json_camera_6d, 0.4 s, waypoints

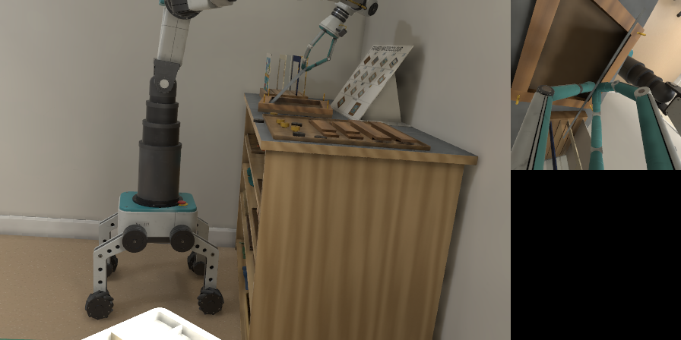R 182 -378 1862, -54 80 24, -83 -55 -6, 0, tips 0 -7 200, 4 4 199, -4 4 199. Base. Camera 1016, 8 -97 -23
{"arm": {"position": [0.182, -0.378, 1.862], "rotation": [-0.086, 0.236, -0.968, -0.835, -0.548, -0.059], "gripper": 0.000, "thumb": [0.000, -0.007, 0.200], "index": [0.004, 0.004, 0.199], "middle": [-0.004, 0.004, 0.199]}, "base": [0.000, 0.000, 0.000]}

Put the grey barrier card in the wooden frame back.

{"arm": {"position": [0.210, -0.339, 1.869], "rotation": [-0.079, 0.237, -0.968, -0.820, -0.568, -0.072], "gripper": 0.010, "thumb": [0.000, 0.009, 0.194], "index": [-0.012, -0.007, 0.191], "middle": [0.012, -0.008, 0.191]}, "base": [0.000, 0.001, 0.000]}
